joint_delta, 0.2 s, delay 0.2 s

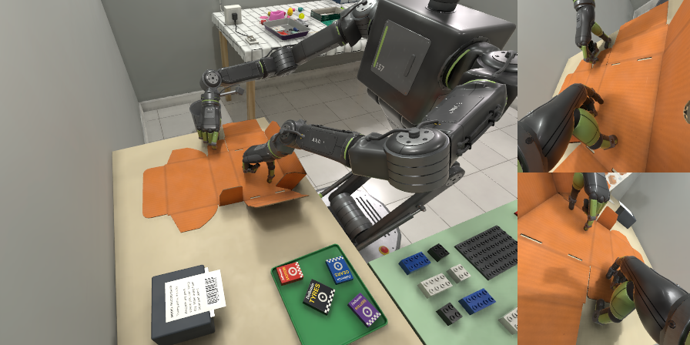R joints 50 28 -38 56 86 -70 -67, 584 -186 781, 5 14 -99, 31 94 15, 28, tips 15 16 107, 16 75 107, 6 44 74, -10 40 66, -21 39 60. L joints 85 25 -112 98 49 -39 45, 495 9 796, 9 7 -99, -67 75 -1, 48, tips 14 -3 123, 14 -88 125, 6 -44 75, -10 -40 66, -21 -39 60. Torso joints 381. Base. Camera 683 555 1415, -23 -65 -73, -94 33 1

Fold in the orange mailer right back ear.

R502494499504501501509486t501504499i500500500m500500500r499500500l500500500 L482496493485489515497485t499493500i503494500m500500500r500500500l500500500 B500500500
